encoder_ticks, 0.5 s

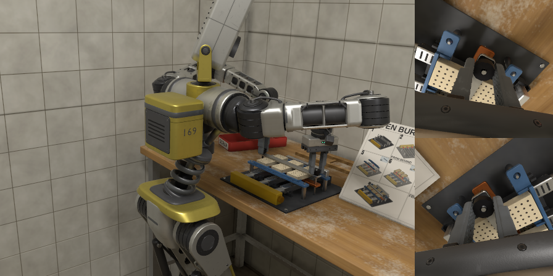R joints 104 50 -111 117 -87 76 -4, 388 -192 92, 0 1 -100, -93 36 0, 26. L joints 103 25 -109 108 -82 74 6, 388 63 92, 0 0 -100, 96 27 0, 27. Torso joints 424. Base. Camera -728 -1009 602, 59 75 -29, 79 -61 3
3234,2619,781,3382,1064,2916,2002,26,3222,2336,806,3282,1110,2887,2112,27,424,0,0,2048

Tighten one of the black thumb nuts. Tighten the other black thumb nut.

3244,2619,769,3383,1069,2916,2712,0,3199,2342,832,3283,1092,2910,1399,0,424,0,0,2048
